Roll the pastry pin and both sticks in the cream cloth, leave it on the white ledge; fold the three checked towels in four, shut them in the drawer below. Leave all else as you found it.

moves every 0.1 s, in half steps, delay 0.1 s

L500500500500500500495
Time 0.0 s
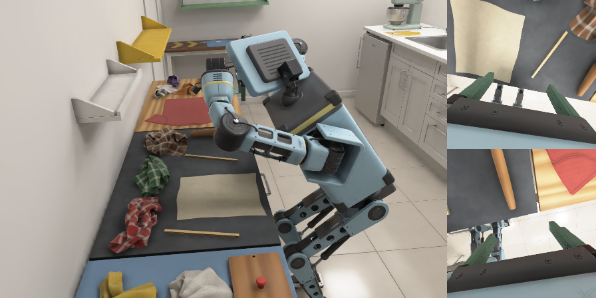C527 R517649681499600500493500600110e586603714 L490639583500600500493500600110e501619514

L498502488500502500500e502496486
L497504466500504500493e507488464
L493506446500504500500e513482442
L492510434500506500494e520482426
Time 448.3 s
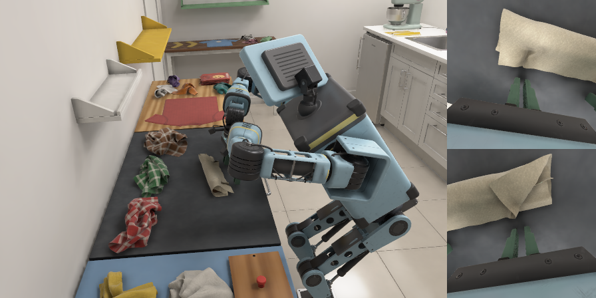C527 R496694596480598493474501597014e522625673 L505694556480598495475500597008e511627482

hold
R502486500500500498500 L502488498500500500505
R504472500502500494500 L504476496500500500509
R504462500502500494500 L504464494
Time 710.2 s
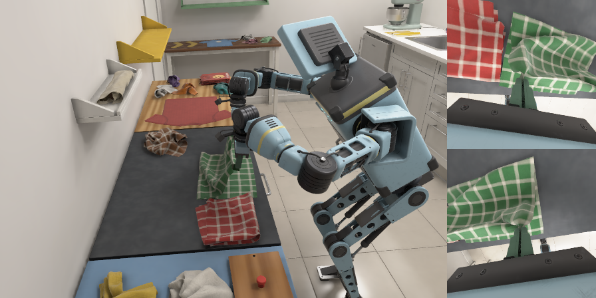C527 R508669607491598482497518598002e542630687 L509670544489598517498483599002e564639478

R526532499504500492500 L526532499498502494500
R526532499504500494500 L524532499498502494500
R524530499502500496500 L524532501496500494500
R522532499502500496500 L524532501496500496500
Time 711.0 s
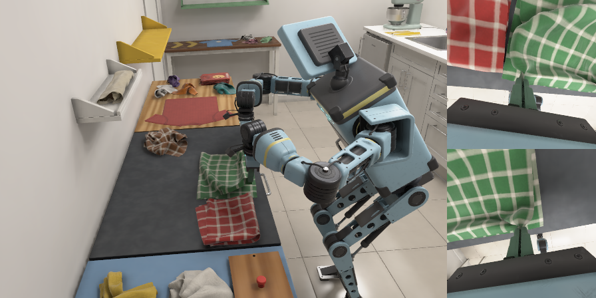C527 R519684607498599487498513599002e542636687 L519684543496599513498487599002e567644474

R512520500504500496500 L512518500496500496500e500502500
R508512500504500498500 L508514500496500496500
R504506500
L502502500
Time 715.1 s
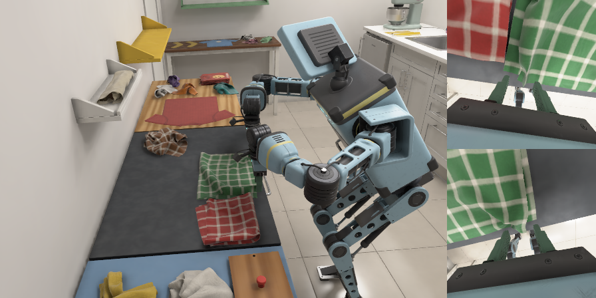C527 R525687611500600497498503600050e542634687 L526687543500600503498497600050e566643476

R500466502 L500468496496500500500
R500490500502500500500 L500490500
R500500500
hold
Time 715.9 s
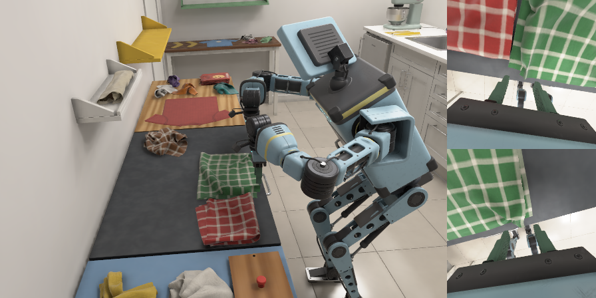C527 R519680610499600500498500600050e537632685 L520680541499600500498500600050e560641475

B542507500
B538507500
B524505500
hold
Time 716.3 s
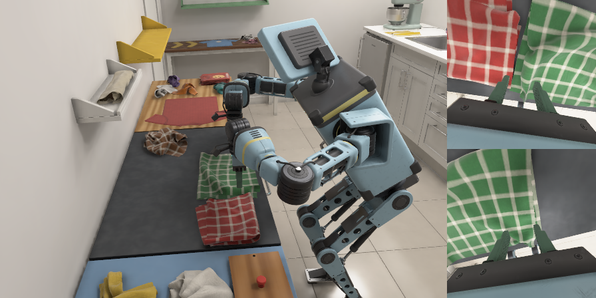C527 R504681606500600500498500600050e521632681 L505681537500600500498500600050e545641471

hold
hold
L498500500
hold
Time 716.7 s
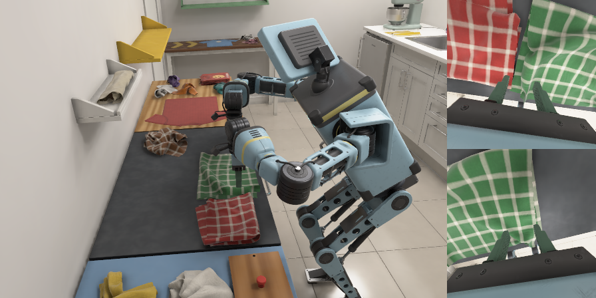C527 R506681606500600500498500600050e522632681 L507681537500600500498500600050e545641471

hold
hold
hold
hold
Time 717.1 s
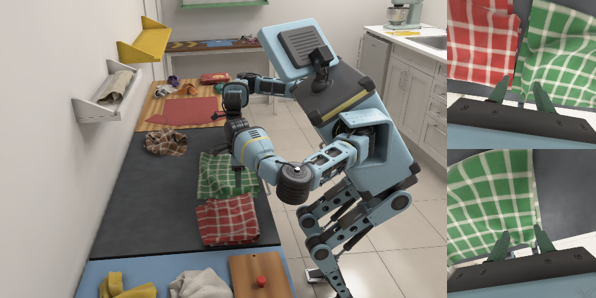C527 R506681606500600500498500600050e522632681 L506681537500600500498500600050e545641471

R506500494 L478500513
R516498488 L453500527
R522500481 L435500538
R525500473 L425500546
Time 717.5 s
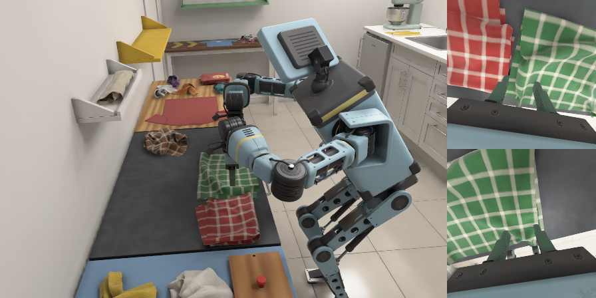C527 R509681603500600500498500600050e521632679 L495681544500600500498500600050e540641478

R527498467 L423500552
R527498465500500500503 L427502556500500500503
R525500463 L439502556
R521502459 L451502557
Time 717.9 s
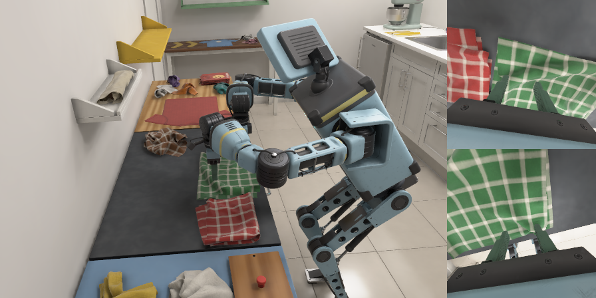C527 R514681596500600500498500600053e519632672 L482681555501600500498500600053e530639495

R519506448 L459506557
R519512440e489500440 L464512561
R520518436e492504438 L473518559500500502500
R515520440e495504442 L479522553
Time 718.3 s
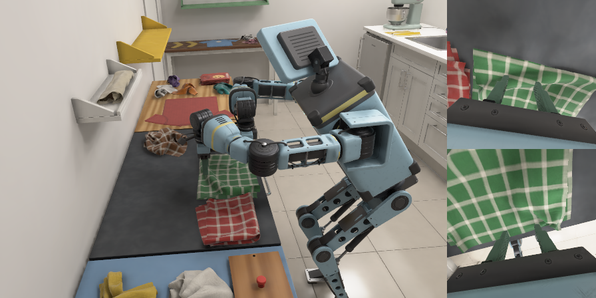C527 R518683584500600501498499600053e517632660 L474683568501600500498500600053e526639511

R511524452e497510456 L485524540
R507528468498500500500 L493528526
R502528480496500500500 L498526516
R500522488 L498522510
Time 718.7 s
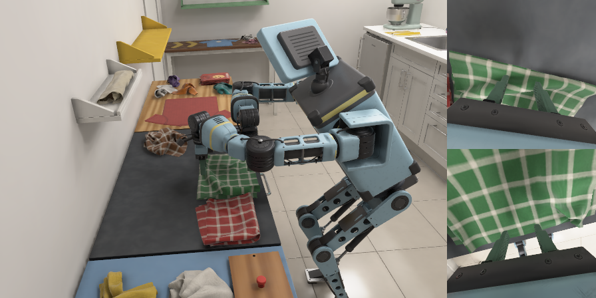C527 R520689575501600499498501600053e516635652 L472689575500600500498500600053e525641518

R500514496 L500516504
R500506498498500500500
L500500500500500500497
hold
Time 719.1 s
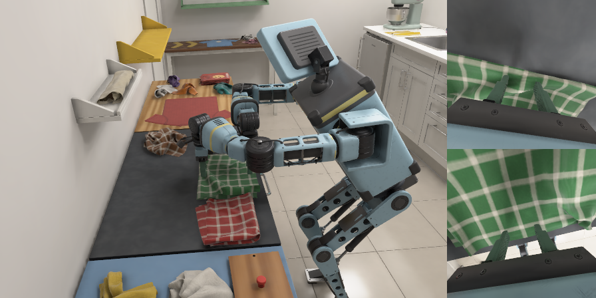C527 R520691575501600498498502600053e516637652 L472691575500600500498500600050e525642518

hold
hold
R500504500500502502500 L502506502498502500497
R500510498 L506510506498502500506
R500514498500502500500 L506514508
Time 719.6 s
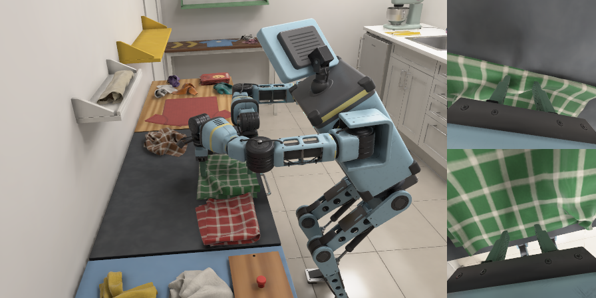C527 R520691575500600498499502600053e516637652 L473692575500600499499501600046e525643519

R498512498500502500500 L504512506500502500500
L504506504
R500502500
L500500500
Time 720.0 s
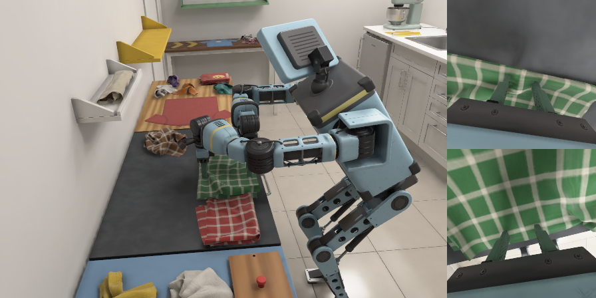C527 R520693574500600498500502600053e516638652 L474693577500600499500501600046e525644519

hold
R500502500
R500504500 L500504500
R500506500 L500508500
R500508500 L500508500
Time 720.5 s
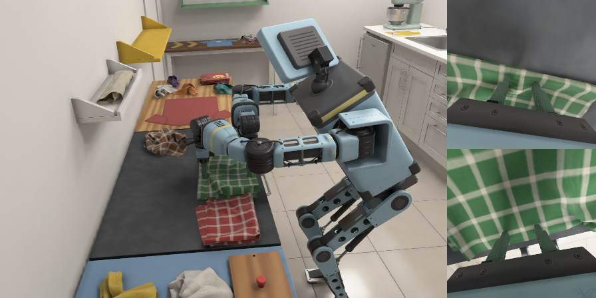C527 R520694574500600498500502600053e516638652 L474694577500600499500501600046e525644519

R500508500 L500508500
R500508500 L500510500
R500510500500500500497 L500512500
R500510500500500500496 L500512500500500500500
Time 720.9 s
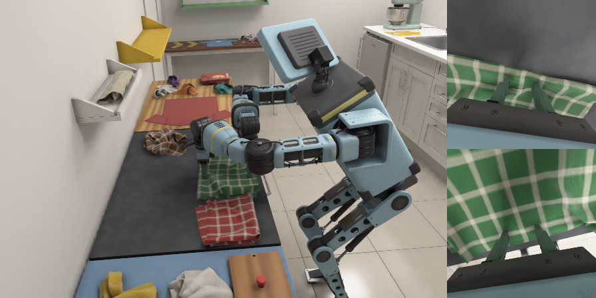C527 R520695574500600498500502600052e516639652 L473695577500600500500500600046e525645519

R500508500500500500510 L500510500
R500508500500500500503
hold
hold
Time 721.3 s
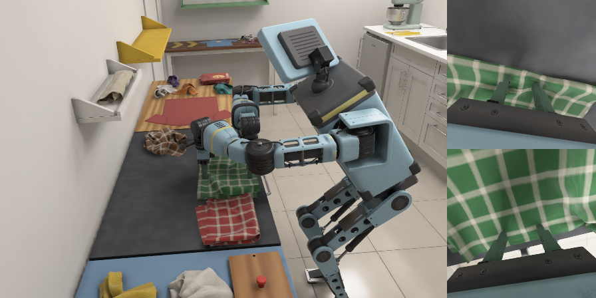C527 R520695574500600498500502600053e516639652 L473695577500600500500500600046e525645519

hold
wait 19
R498510500500500500495 L500512500500500500496
hold
hold
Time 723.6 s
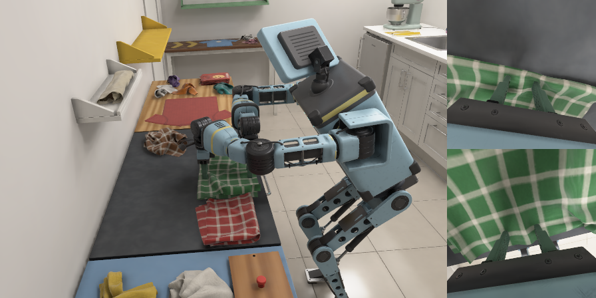C527 R520695574499600498500502600047e516639652 L473695577499600500500500600042e525645519

hold
R500508500500500500495 L500510498500500498496
hold
R500510500 L500512498500500500497
